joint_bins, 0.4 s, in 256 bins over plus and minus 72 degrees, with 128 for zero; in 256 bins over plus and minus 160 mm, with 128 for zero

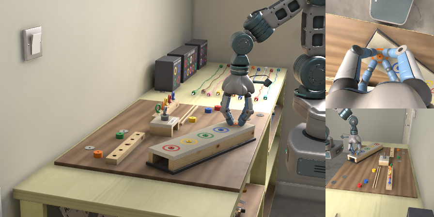R joints 66 -84 -4 139 0 45 -37, 360 -76 87, 0 0 -100, 57 82 0, 29, tips 0 -24 157, 23 0 157, 0 24 157, -24 0 157. Torso joints 568. Base. Camera 112 1625 614, 27 -92 -28, -96 -29 3

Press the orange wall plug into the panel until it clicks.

128 128 126 127 128 131 128 24 128 131 128 125 128 128 128 125 128 131 128 128 128 128 128 128
